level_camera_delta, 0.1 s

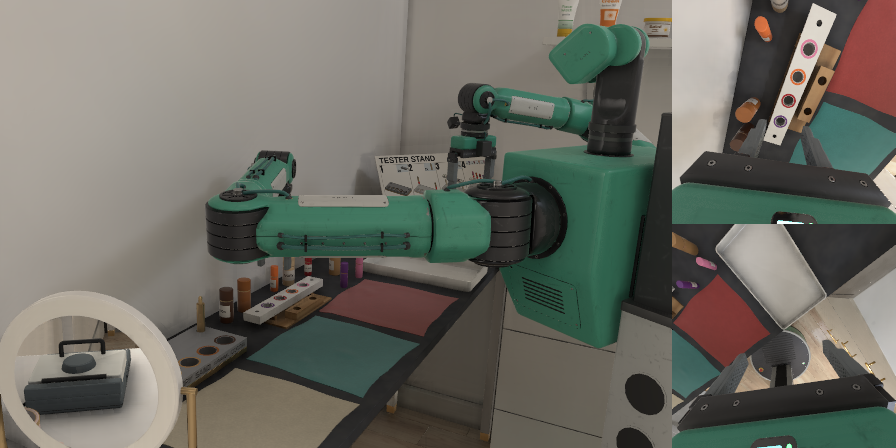R 336 301 1519, 0 100 0, 83 0 56, 110. L -121 444 1315, 0 100 0, 95 0 -31, 51. Base. Camera 567, 1 26 97, 100 -3 0

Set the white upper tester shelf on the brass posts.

R500500500500500500500 L513507518500516500500
